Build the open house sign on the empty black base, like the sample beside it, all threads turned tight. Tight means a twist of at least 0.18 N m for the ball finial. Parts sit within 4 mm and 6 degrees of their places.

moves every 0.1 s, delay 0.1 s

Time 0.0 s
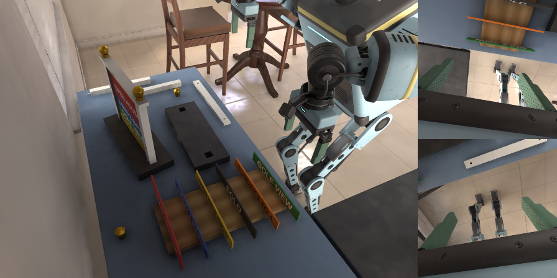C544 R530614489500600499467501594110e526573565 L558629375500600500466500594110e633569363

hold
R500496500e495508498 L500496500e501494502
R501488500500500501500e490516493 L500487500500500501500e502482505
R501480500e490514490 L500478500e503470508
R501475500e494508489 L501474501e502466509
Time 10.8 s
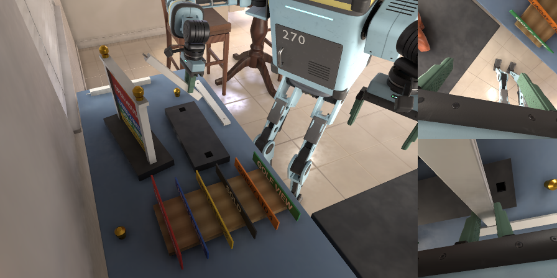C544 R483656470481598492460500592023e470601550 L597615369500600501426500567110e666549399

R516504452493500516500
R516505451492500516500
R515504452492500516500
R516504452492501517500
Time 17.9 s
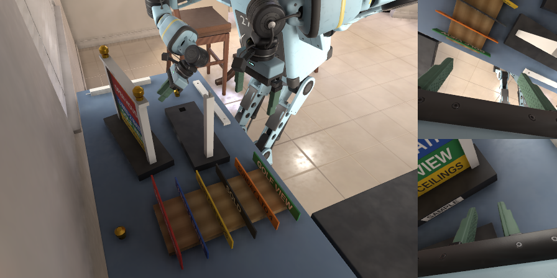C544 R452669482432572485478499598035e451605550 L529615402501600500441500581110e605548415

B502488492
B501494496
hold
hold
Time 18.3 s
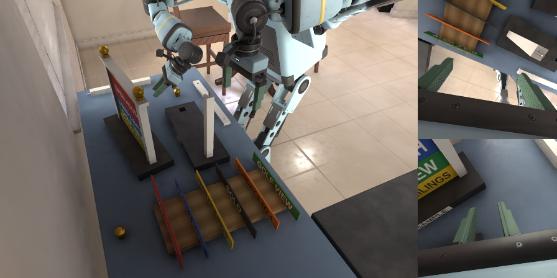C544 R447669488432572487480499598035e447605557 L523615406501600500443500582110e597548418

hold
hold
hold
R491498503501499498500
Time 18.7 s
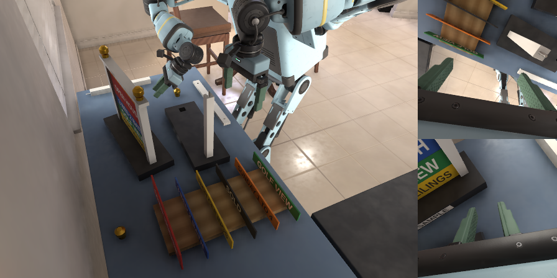C544 R448669487431572487480499598035e447605556 L523615405500600501443500582110e598548418

R482495507502498496500
R471493513502497493500
R464495519503497490500
R463499527503496490500
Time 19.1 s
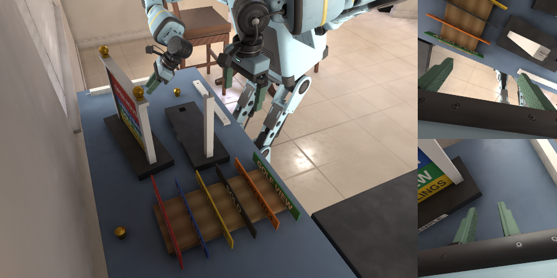C544 R438667491438577487477498597035e443602564 L523615405500600501443500582110e598548418

R467504533502496490500
R469507536502496490500
R470508537502496490500
R470508538503496491500
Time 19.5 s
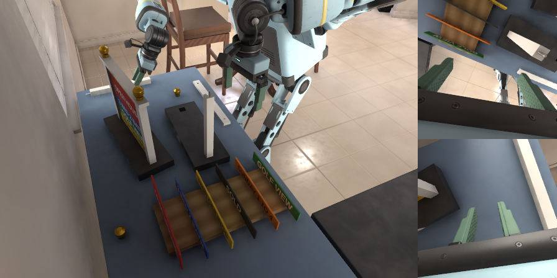C544 R423669506451586486471499596035e439599584 L523615405500600501443500582110e598548418

R470508537503496491500
R469509537503496490500
R471509536502496490500
R478513528501497493500
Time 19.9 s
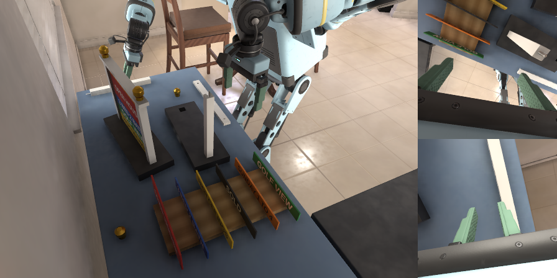C544 R410672522465593487465500594035e439598601 L523615405500600501443500582110e598548418

R486516518501498496500
R494511508501499498500
R498504503
hold
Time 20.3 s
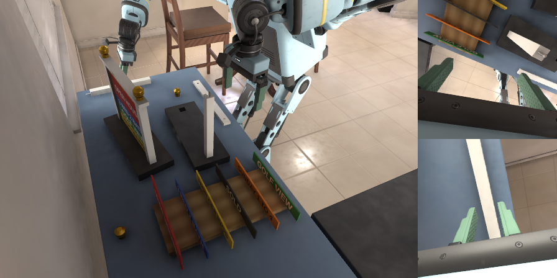C544 R405677529471595487462501593035e440600607 L523615405500600501443500582110e598548418

R500500500
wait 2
R500500499
hold
R500500499
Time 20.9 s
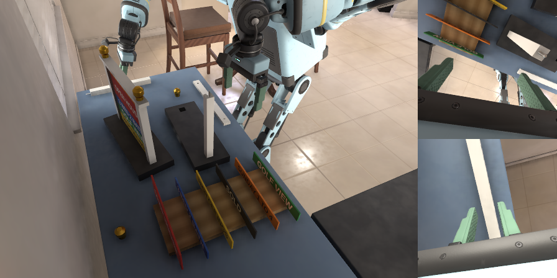C544 R404677529471595487462501593035e440600607 L523615405500600501443500582110e598548418

hold
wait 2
R501505500
R501512500
R501520500
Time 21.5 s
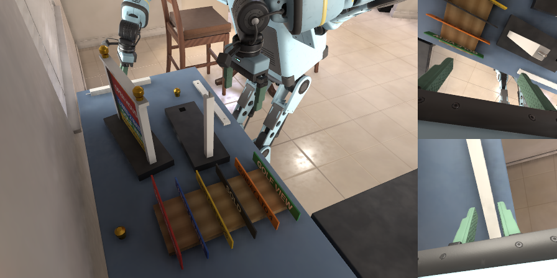C544 R405679529471595487462501593035e440600606 L523615405500600501443500582110e598548418

R501524500
R501522500501500500500e500507493
R500515500e500503495
R500507500
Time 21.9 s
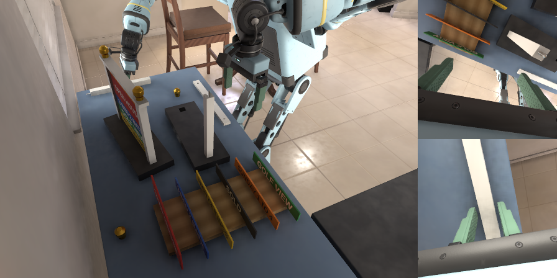C544 R405688529471595488462500593035e440604604 L523615405500600501443500582110e598548418

hold
hold
R500499500500500500464
hold
hold
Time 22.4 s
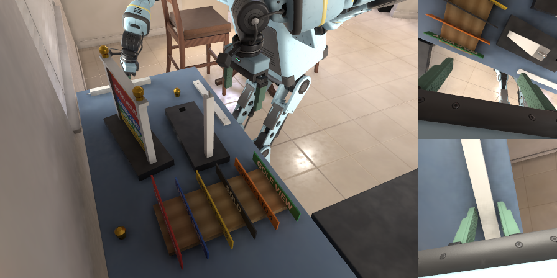C544 R405690529471595488462500593033e440605603 L523615405500600501443500582110e598548418

hold
hold
hold
R500492499 L499502511503500502460
R500482498499500499500 L497504524507501505460
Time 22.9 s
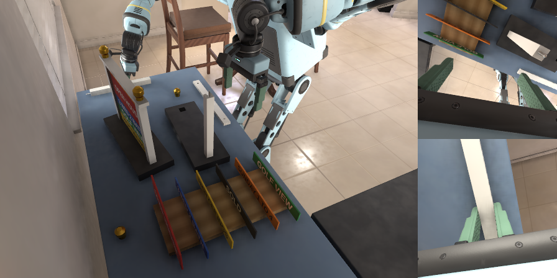C544 R405689529471595488462500593023e440605603 L523615406500600501443499582110e598548418

R503470497499498498500 L495506536511502508460
R508463497498496495500 L494508546514502510460
R517461495497494492500 L499509547515503510463
R524462494496492489500 L507508542515503511500
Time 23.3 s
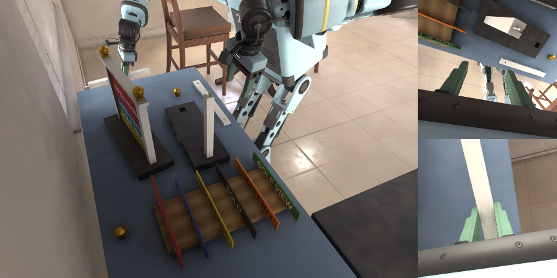C544 R408675528477596484458505591023e440600606 L521618423488598519447478582056e602552416

R527462494495490487500 L521508533515502511500
R528463495495490487500 L534508525514501511500
R526466495495491489500 L536507519513501510500
R522471496495492490500e501490505 L532506515511502509500
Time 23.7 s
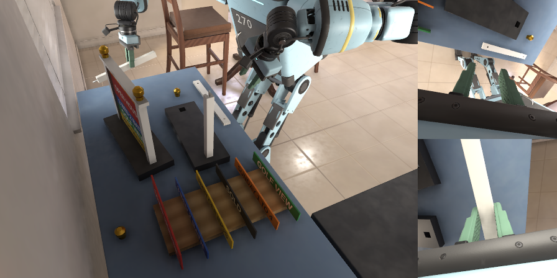C544 R420659525498597476448520583023e440595612 L532622437473588540455452576040e620568414

R519474496496493491500 L529505514510502508500
R519473496496493491500 L529505514510502507500
R520472496495492491500 L532505514510501508500e525578525
R521470496494492491500 L532506515511501508500e520571532
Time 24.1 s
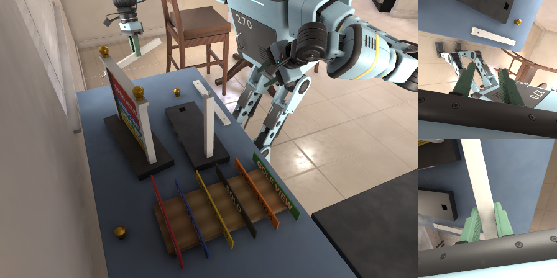C544 R429647524514594470442533575023e441591614 L545624443464576554465436568040e637601417

R524465495493492489500 L530506518513502509500e515564537
R527463494493491488500 L519503521514502511500
R529465491492490488500 L497500524514501511500
R532470486491490488500 L477497526513501512500
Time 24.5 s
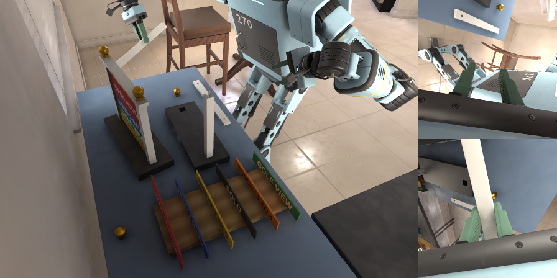C544 R440631521533587463440550562023e442589616 L555625452454558568478419554040e644630433

R535478479491490488500 L464495527513501512500
R538483474491491488500 L459494527514501512500
R540486471491491488500e495505479 L458493527514501513500
R540488470490492488500e496506478 L458493527513500513500
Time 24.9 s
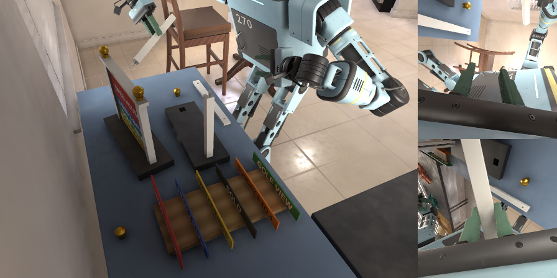C544 R456622511554573459442568545023e440591611 L539623465448533578495407536040e639635432

R540487470489492489500 L458493527513500513500e466528500
R540487470489492489500 L458493526514499513500e460537508
R540489470489493488500 L458495526514499512500e458540515
R538486472489493489500 L458494526513499512500
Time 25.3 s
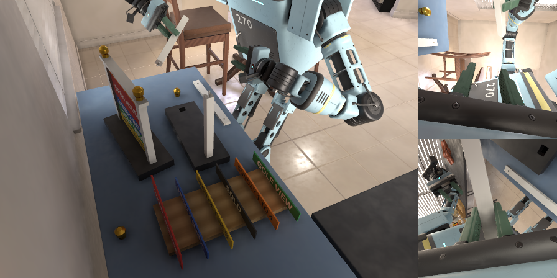C544 R474617498571556456451583526023e438594600 L521619477444506583514402516040e624647432

R535485477490494490500 L458494526513498513500
R526489484492495492500 L459495525513498512500
R514493493 L459495526513499512500
R503498499499500499500 L464494525510499510500
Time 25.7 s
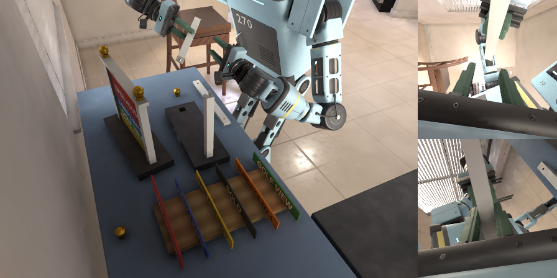C544 R487611489581540457460591510023e438601589 L503616489446478581532405496040e604663444

L475494521506499505500
L486496515
L494499506
hold
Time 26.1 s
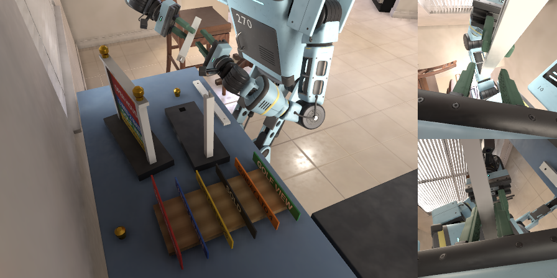C544 R487611489581540456461591510023e439602589 L494613497447468579539409489040e591669454

hold
L500500500
hold
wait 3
L498496505
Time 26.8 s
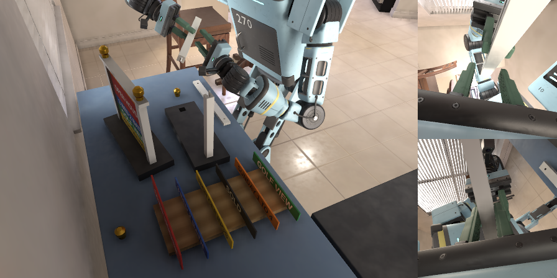C544 R487611489581540456461591510023e439602589 L494613497447468578539409489040e591669453

L496491510500500501500
L493490514
L490492515
L491494514
